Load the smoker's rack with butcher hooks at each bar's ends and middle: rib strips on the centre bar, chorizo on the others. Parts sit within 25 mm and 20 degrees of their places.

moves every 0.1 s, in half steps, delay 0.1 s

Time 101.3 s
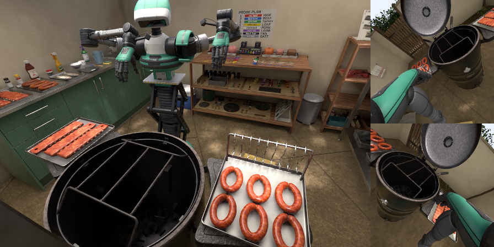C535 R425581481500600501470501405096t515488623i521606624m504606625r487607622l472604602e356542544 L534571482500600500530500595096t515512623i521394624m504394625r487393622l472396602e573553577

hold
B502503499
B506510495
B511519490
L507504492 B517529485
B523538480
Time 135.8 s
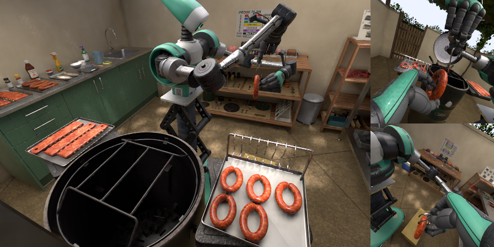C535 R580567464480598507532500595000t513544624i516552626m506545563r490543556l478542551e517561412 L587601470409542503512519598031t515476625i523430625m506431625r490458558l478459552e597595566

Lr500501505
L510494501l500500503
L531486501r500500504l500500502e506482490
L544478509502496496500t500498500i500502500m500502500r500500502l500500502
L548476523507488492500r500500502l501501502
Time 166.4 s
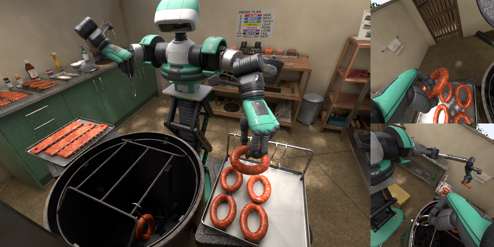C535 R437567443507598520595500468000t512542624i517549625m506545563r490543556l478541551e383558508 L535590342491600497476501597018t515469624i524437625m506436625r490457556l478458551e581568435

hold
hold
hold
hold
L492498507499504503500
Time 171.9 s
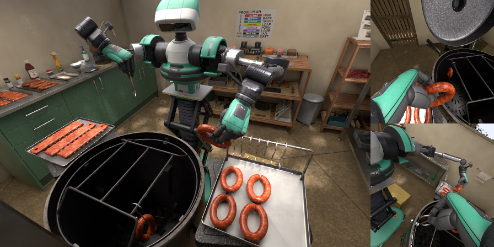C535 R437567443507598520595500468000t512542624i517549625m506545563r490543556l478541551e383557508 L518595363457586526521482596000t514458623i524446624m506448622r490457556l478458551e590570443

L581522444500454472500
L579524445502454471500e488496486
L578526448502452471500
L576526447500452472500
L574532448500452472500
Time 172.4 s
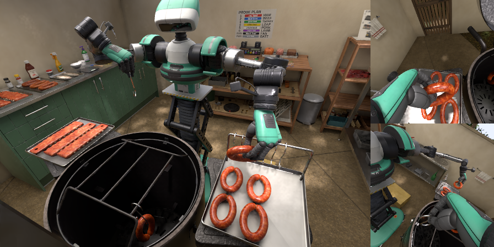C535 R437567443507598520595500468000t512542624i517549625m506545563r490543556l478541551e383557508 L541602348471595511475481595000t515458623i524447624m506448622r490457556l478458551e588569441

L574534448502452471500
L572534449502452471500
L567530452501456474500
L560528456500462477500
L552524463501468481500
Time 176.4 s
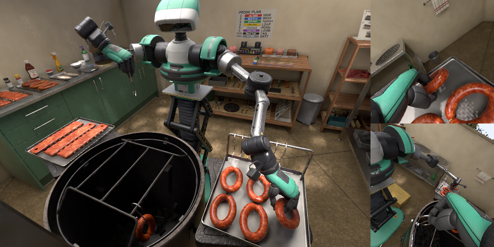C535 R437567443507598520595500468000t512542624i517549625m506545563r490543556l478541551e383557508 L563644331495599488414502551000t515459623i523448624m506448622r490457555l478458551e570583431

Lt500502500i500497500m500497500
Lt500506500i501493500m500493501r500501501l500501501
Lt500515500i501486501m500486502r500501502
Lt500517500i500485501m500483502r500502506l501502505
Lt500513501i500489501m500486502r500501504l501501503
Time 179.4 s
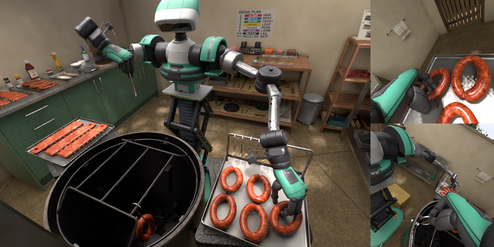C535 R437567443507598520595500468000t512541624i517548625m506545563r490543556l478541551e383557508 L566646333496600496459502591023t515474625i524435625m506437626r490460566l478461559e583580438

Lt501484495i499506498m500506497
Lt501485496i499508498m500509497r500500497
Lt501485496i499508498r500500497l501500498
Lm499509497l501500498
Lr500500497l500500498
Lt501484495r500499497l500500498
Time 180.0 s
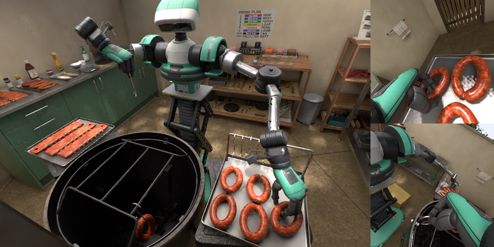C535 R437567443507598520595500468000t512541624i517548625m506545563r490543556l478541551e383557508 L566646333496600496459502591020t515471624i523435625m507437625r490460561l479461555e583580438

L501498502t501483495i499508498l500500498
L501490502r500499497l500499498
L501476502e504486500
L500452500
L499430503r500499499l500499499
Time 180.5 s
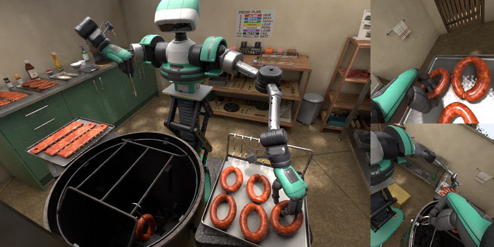C535 R437567443507598520595500468000t512541624i517548625m506545563r490543556l478541551e383557508 L567644333496600496459502591020t515471624i523435625m506437626r490459557l478460552e584579438

L494410506499502503500
L488396507498506504500
L473396509497510506500r499498499l500499499
L457402513494516510500
L441412518492522514500
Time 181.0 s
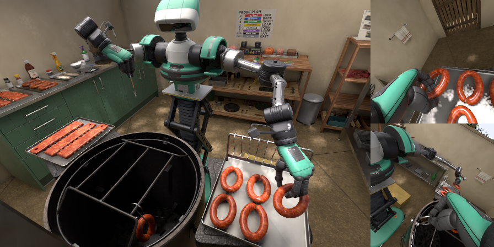C535 R437567443507598520595500468000t512541624i517548625m506545563r490543556l478541551e383557508 L564621334493600495462502593020t515471624i523435625m506437626r490458556l478459551e587573441

L431418521488524516500
L427422521488526519500
L429424520489526518500
L432430518491524517500
L440440516490522515500
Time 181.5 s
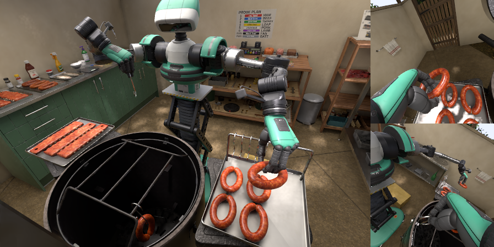C535 R437567443507598520595500468000t512541624i517548625m506545563r490543556l478541551e383557508 L546600339478597489482507598020t515471624i523435625m506437626r489457556l478458551e591569444

L457456513493516511500
L473470509495510507500
L489486504
hold
L500500500501500502500
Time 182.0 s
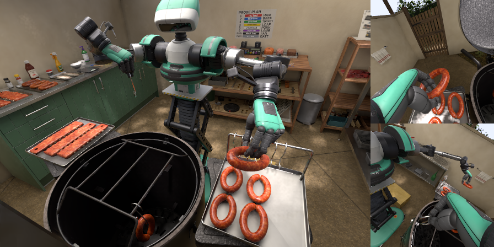C535 R437567443507598520595500468000t512541624i517548625m506545563r490543556l478541551e383557508 L535590342469594487493511599020t515471624i523435625m506437626r489457556l478458551e591569444

hold
hold
L493498508501504502500
L484498516502510503500
L468500528504520507500
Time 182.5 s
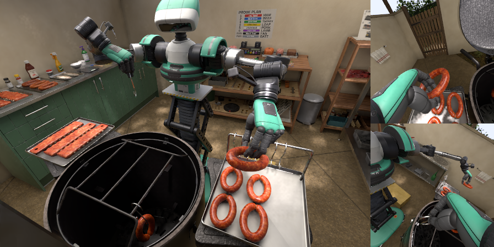C535 R437567443507598520595500468000t512541624i517548625m506545563r490543556l478541551e383557508 L535590342467594488494510599020t515471624i523435625m506437626r489457556l478458551e591569444

L454500540507530512500
L438500552510540517500
L427500561514548520500
L421504567516554523500
L418504566517558525500e485504481
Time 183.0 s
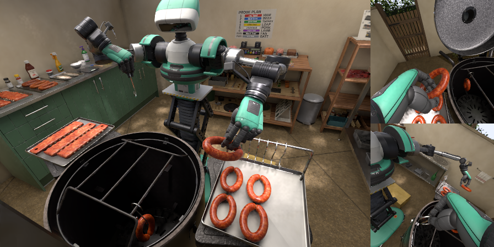C535 R437567443507598520595500468000t512541624i517548625m506545563r490543556l478541551e383557508 L521590354456590507522504597020t515471624i523435625m506437626r489457556l478458551e592569445

L418504566517558525500
L419500563515558526500
L419504563517558525500
L419504563517558525500
L419506563517558525500
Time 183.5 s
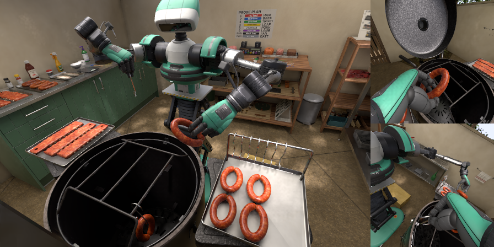C535 R437567443507598520595500468000t512541624i517548625m506545563r490543556l478541551e383557508 L500591372451576544567500574020t515471624i523435625m506437626r489457556l478458551e585572439

L419506563517558525500
L415506565517558525500
L413504566517556525500
L413506569516556523500e402528466
L413506569515554522500t501484496m500509496e396522472
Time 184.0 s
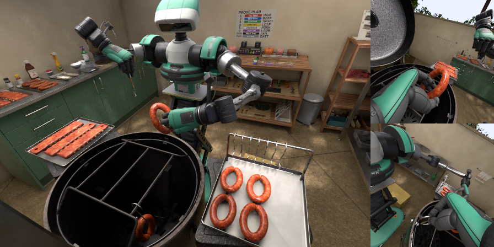C535 R437567443507598520595500468000t512541624i517548625m506545563r490543556l478541551e383557508 L479592391468557576594510532020t515471624i523435625m506437626r489457556l478458551e565581428

L412504567514548520500e394520480
L413502566513542518500e397518490
L423502558508530514500
L431502549505518509500
L438502540503510505500
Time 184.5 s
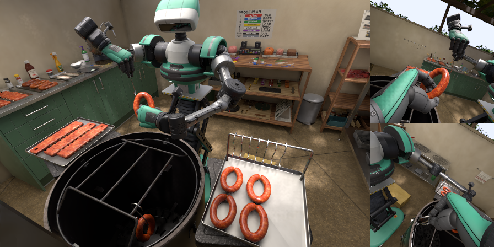C535 R437567443507598520595500468000t512541624i517548625m506545563r490543556l478541551e383557508 L458593408494544589597525494020t515471625i523435625m507437625r489457556l478458551e540586424

L440500537
L451498528501502502500
L465498520
L481498511
hold
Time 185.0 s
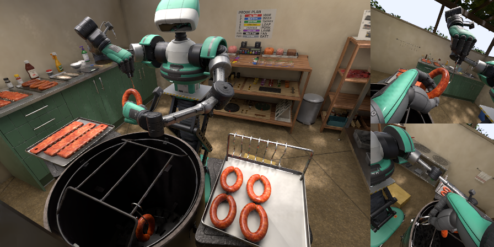C535 R437567443507598520595500468000t512541624i517548625m506545563r490543556l478541551e383557508 L444593417498543590596528489020t515471625i523435625m507437625r489457556l478458551e529588425

hold
hold
hold
L502496515499502498500
L504494530499506498500e517498497
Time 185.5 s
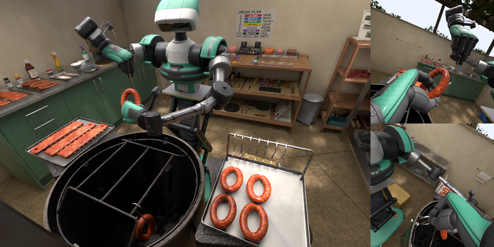C535 R437567443507598520595500468000t511541624i517548625m506545563r490543556l478541551e383557508 L443593417498543590596528489020t515471625i523435625m507437625r489457556l478458551e529588425

L502494543499506498500
L500498548499504498500
L498512545
L498526536
L496536525
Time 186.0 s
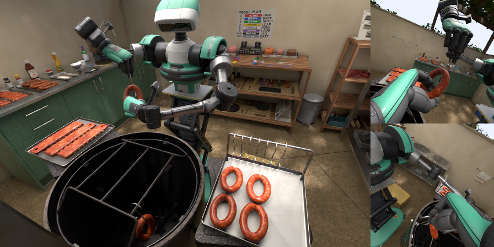C535 R437567443507598520595500468000t511541624i517548625m506545563r490543556l478541551e383557508 L443593428502544590595526486020t515471625i523435625m507437625r489457556l478458551e535590425

L497536518
L496528516
L495520519
L496510514
hold
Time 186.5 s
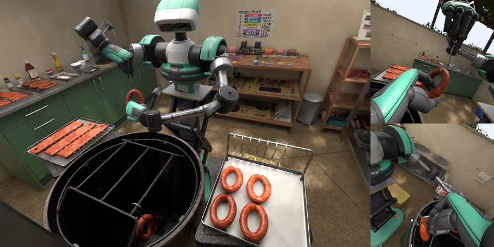C535 R437567443507598520595500468000t511541624i517548625m506545563r490543556l478541551e383557508 L442601433502544590595526486020t515471625i523435625m507437625r489457556l478458551e536595426

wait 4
L501500502
hold
hold
L500500500
hold
Lt501488496i500506498m499506497
Lt500496499i500502499m500502499
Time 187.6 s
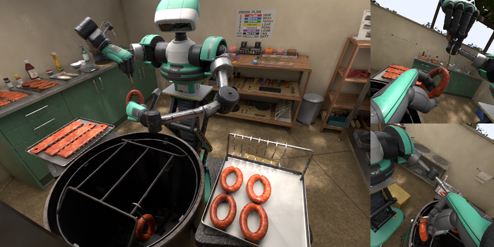C535 R437567443507598520595500468000t511541624i517548625m506545563r490543556l478541551e383558508 L442602434502543590595526486020t515471625i523435625m507437625r489457556l478458551e537595427

Lt500501500i500499500m500499500
Lt500501500i500498500m500499500
Lt500501500i500498500m500498500
Lt500502500i500498500m500497500
Lt500505500i500495500m500493500r500501501l500501501
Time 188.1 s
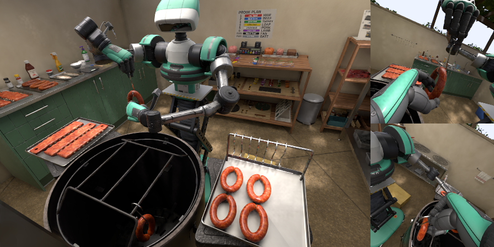C535 R437567443507598520595500468000t511541624i517548625m506545563r490543556l478541551e383557508 L442602434502544590595526486024t515473625i524433625m507436625r489457556l478458551e537595427

Lr500501502l501503503
Li500497500r500502506l501502505
Lr500501504l501501503
L501498497r500501506l500499504
L500494488r500501505l501501504
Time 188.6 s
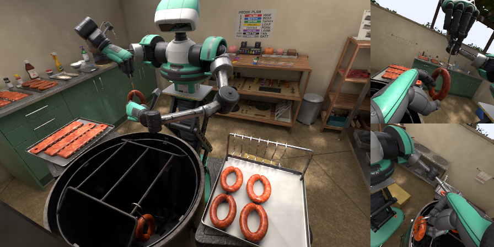C535 R437567443507598520595500468000t510541624i517547624m506545563r490543556l478541551e383557508 L442602434502544590595526486034t515478625i524429625m507429625r490459560l478460555e537595427

L501486474l501501504
L507480459496496498500
L516478447493490495500t500498500i500502500m500501500r500500501e507470489
L531482445487480489500t501494499m500502500e540466489
L548488447478470482500t500498500m500501500
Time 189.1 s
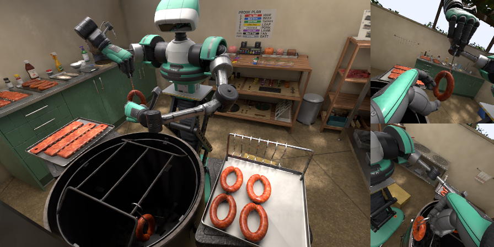C535 R437567443507598520595500468000t509542624i518547624m506545563r490543556l478541551e383558508 L443598426499546589596524488034t515478625i524429625m507429625r490460566l479461559e536591425

L560488444471462478500
R500498500500504500500 L568488438466454473500
R494500494500512500500 L569488435465452472500t500501500
R486500487500520500500 L565488437465452472500
R476502479500532500500 L564490438465450472500
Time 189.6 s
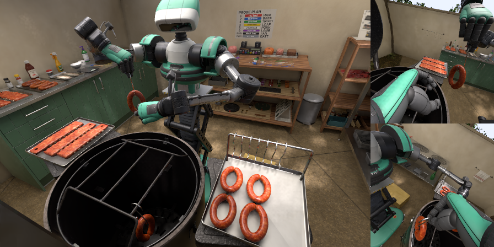C535 R436567442508598520594500465000t509542624i518547624m506545563r490543556l478541551e383557508 L458597409482568571598505520030t515476625i524431625m507430625r490460566l479461559e558581425

R469502474500542500500 L564490438465450472500
R467504471498550501500 L565492440465450472500e561456525
R467504471498554501500 L566494439466450473500
R469504470500556500500 L569498435469448474500
R469502470500558500500e486488529 L571502431473446474500
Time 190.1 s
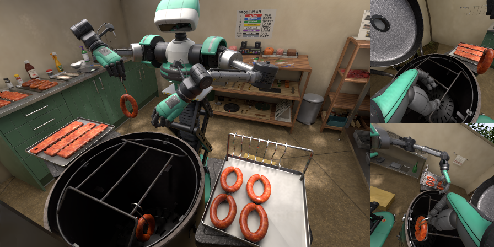C535 R429568435514598515573500432000t509542624i518547624m506545563r490543556l478541551e379558514 L475595391478591536579495561031t515476624i524431625m507430625r490460566l479461559e575571432

R469502470498558501500e488484528 L575508427478442474500
R470502471499556503500e492480523 L577514426480440477500
R472504472499556503500 L579522425484440479500
R472502472498558501500 L581524424487438482500
R473504474500558500500 L580530426492436486500
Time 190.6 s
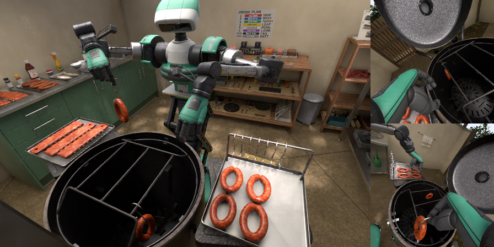C535 R421570427518598507530501405000t509542624i518547624m506545563r490543556l478541551e377554520 L495598371487599507537498593031t515476624i524431625m507430625r490460566l479461559e581568435

R472504472500556500500 L580536426496436489500
R472502472498556501500 L578540427498434492500
R472504472500558500500 L579544429501434495500
R472504472500558500500e513474486 L580546431502432496500e470504480
R471504470501558502500 L580546431501432497500
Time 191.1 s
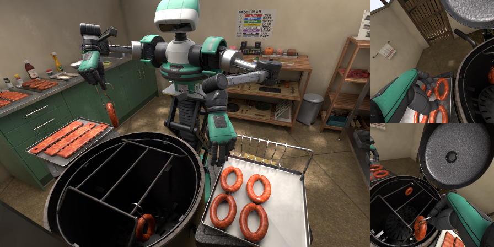C535 R414571419519598497478501402000t509542624i518547624m506545563r490543556l478541551e378550520 L516607351494600497480501598031t515476624i524431625m507430625r490460566l479461559e578570433

R470502469501556502500 L575544434501436497500
R472506468500556500500 L569546439502444499500
R473508469500552500500 L554548450502456499500
R475512473501546502500 L540552465502466499500
R479524480501534502500 L523558480501480497500
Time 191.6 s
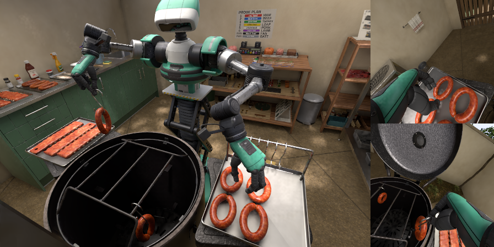C535 R406573411514598488434501425000t509542624i518547624m506545563r490543556l478541551e383545513 L535617334496600495433501575031t515476624i524431625m507430625r490460566l479461559e567572428

R485538486499524503500e510504485 L511558491501490497500
R491564492498514501500e499516494 L503542501
R497584495500508500500e494528497 L499520503
R497602499e489540497
R500610500e488542500 L500500500
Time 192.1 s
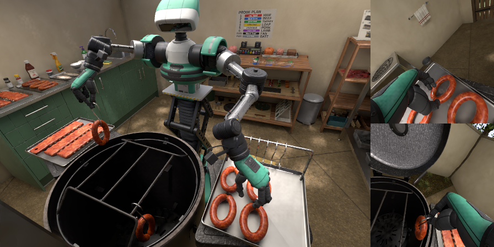C535 R402586407511598486420500440000t509542624i518547624m506545563r490543556l478541551e385548509 L538629331498600495426502568031t515476624i524431625m507430625r490460566l479461559e563576426

R500612500e490542499
R501608502e492544498
R502592503e495538499
R504574507e496532500
R510556517e495522503
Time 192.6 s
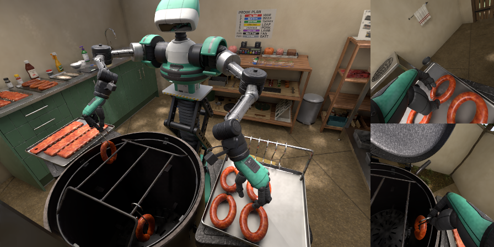C535 R402614407510598486420500440000t509542624i518546624m506545563r490543556l478541551e383559508 L538629331498600495426502568031t515476624i524431625m507430625r490460566l479461559e562576426

R515538526
R515524526
R510516522
R504506511
hold
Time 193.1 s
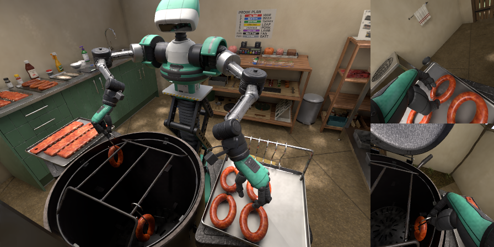C535 R405624412510598486420500440000t509542624i518546624m506545563r490543556l478541551e381563510 L538629331498600495426502568031t515476624i524431625m507430625r490460566l479461559e562576426

hold
hold
hold
hold
R501496502
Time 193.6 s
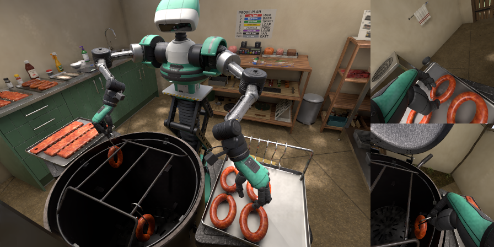C535 R405625412510598486420500440000t509542624i518546624m506545563r490543556l478541551e381563510 L538629331498600495426502568031t515476624i524431625m507430625r490460566l479461559e562576426

hold
L500498500
hold
hold
hold
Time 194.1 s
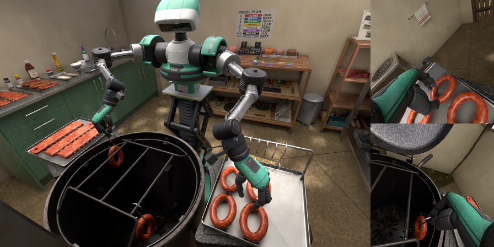C535 R405624413510598486420500440000t509542624i518546624m506545563r490543556l478541551e381563510 L538629331498600495426502568031t515476624i524431625m507430625r490460566l479461559e562576426

R501500502500502500500 L500514500
R503500501499504498500 L499530498
R504504500497508499500 L501548497e489510497
R507506500496510498500 L501558495500498500500
R510510501496514498500 L505552493
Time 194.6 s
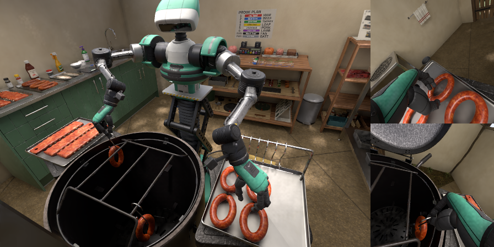C535 R406625413510598485418500443000t509542624i518546624m506545563r490543556l478541551e381563510 L538634331498600495426502568031t515476624i524431625m507430625r490460566l479461559e561578426

R512510500495516496500 L507540492
R512510500495516496500 L506528494
R512508500496514498500 L505522497t500497500i500502500m500503500
R516506495497510499500 L503514498t500499500i500504500m500505500
R523504491497506499500 Li500504500m500505500
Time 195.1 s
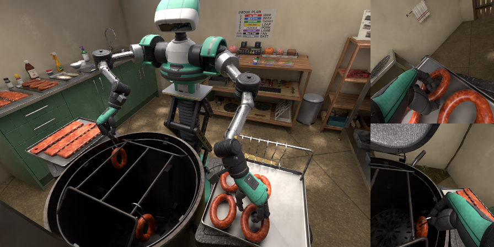C535 R408627412511597479411500454000t509542624i518546624m506545563r490543556l478541551e383566507 L539644329498600496426502567030t515476624i524431625m507431625r490460566l479461559e557581425

R530504487 Li500504500m500505500
R531506486500502500500 Li500504500m500505500
R524514489e518504478 L501500502i500504500m500505500
R513524495e511506487 Li500505500m500505500
R503532501e504512495 Li500505500m500501500
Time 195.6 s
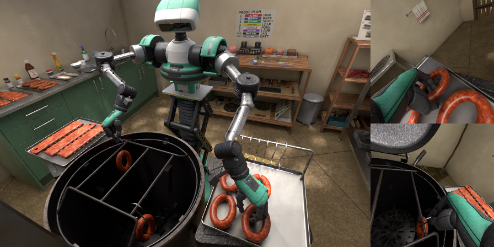C535 R415630409510597478410500457000t509542624i518546624m506545563r490543556l478541551e387567502 L540645329498600495426502567023t515476625i524437625m507439625r490460566l479461559e557582425

R497532502e502514499 Lt500495499i500501499m500501499
R491530505e498512504 L498498501t501487498i499502499m499504498r500500498l500499499
R491526505t505510497i501492497 Lt502481496i499505498m499507497r500500497l501500497
R495516503500498500500t502503499i501497499 Lt502482495i499508497m499508496
R498504501500496500500t500499500i500501500 Lt502482495i499510497m500510496r500500497l501500497
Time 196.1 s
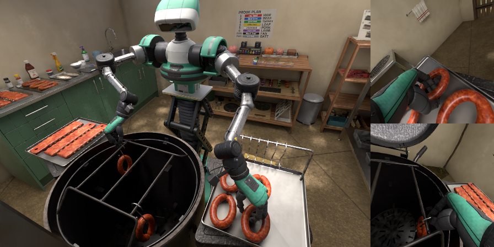C535 R414638410510597478410500457000t509542624i517546624m506545563r490543556l478541551e387570502 L539646329498600495426502567019t515473624i524438625m506440625r490460564l479461558e557582425

R498500501500488500500 Lr500500497
R498498501500480500500t502498500i499505502m500500502r500499501l500499501 Ll500500498
R497498502500472500500t503497500i498509502m500499504r500499502l500499502 Lt501482495m499510496r500500497l500500498
R498498501498466501500t505492500i498515503m500500506r500498505l500499503
R498498501498466501500t505489500i498513501m500500506 Lr500499497l500499498
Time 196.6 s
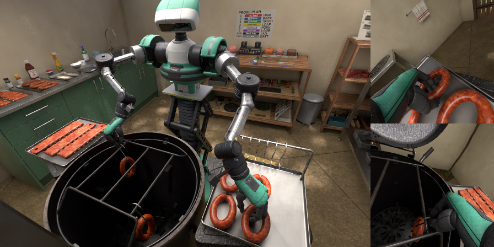C535 R414639410513597480417500445000t509537624i517548625m506544565r490542557l478541552e385571505 L540646329498600495426502567019t515473624i524439625m507440625r490460560l479461554e557582425

R500498500500472500500t503493500i498515500m500500506l501499505e486492520
R500500500500480500500t502497500m500499505r500498504
R500500500500488500500t501499500i499505499m500500502l501499504 Lr500499498l500499499
Rm500500501r500499503
Rm500500501r500500502l500500502
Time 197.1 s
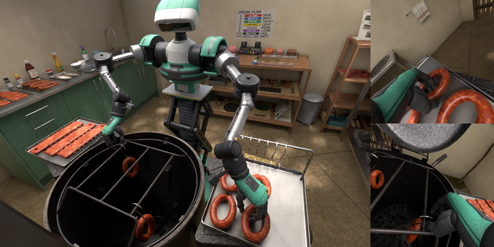C535 R414639410517597483431500428009t515530624i515564625m506544573r490539564l479539558e382570509 L540646329498600495426502567019t515473624i524439625m507440625r490459557l478459552e557582425

Rt500498500l500500501 Lr500498499l500499499
Rr500501501
hold
hold
Rt500497501
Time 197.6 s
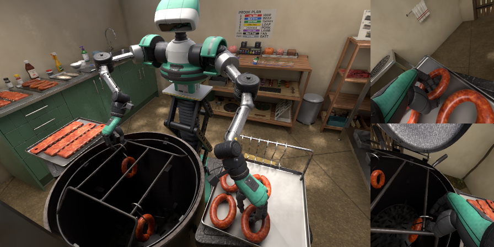C535 R414639409517597483431500428008t515530624i515564625m506544574r490540566l479539560e382570509 L539646329498600495426502567019t515473624i524439625m507440625r490457556l478458551e557582425

Rt500496501
hold
hold
Rt499496500
hold
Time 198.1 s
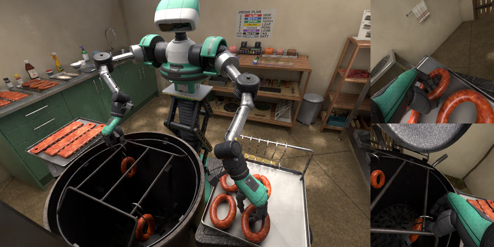C535 R414639409517597483431500428009t515529624i515564625m506544574r490540566l479539560e382570509 L539646329498600495426502567019t515473624i524439625m507440625r490457556l478458551e557582425

R500490504 L501490502
R499474505t499496501 L501480502
R493450508 L501458502
R486430512499498498500t500501500e488466519 L499434503
R469430514499494498500t500503499 L498410504498504501500
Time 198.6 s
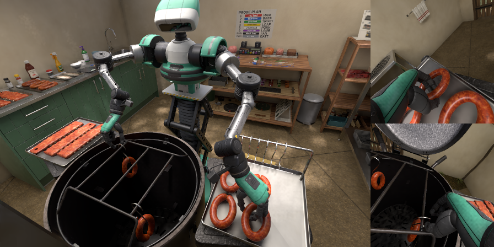C535 R413634410517597483431500428013t515526625i515564625m506544574r490540566l479539560e381568510 L540642329498600496426502567019t515473624i524439625m507440625r490457556l478458551e558580425

R451440515499490498500t501508498i501495499m500500499r500500499l500500499 L494398506498508504500e531462505
R427448514499486498500t500504500i500498500m499500500r500500501l501500500 L485394511494518506500e540462509
R410456515498480497500t500502500r500500501 L474400515492528509500e549466518
R397460518495478496500t500505499i500496499m500500498r500500499l500500499 L465408520488540511500
R395458519495476496500t500501500i500499500m501500500r499500500l500500501 L456410523486550515500
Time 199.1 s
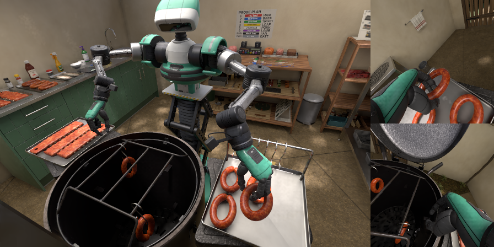C535 R399619414521597485439501421006t515531624i515562625m506543574r490540566l479539559e375561522 L536617330493599492434502576019t515473624i524439625m507440625r490457556l478458551e567572428

R395456519496476498500t500502500i500498500r500500499l500501500 L452412525484556516500
R394458517498476497500t500497501i500503501m500500501r500500501l500500501 L452416525483558519500
R394460517498478497500t500501500i500499500 L456428520485550518500
R394460517496478498500t500499500i500501500 L463440517487540514500
R399462517496478498500e501502495 L474458511492528509500t503482495
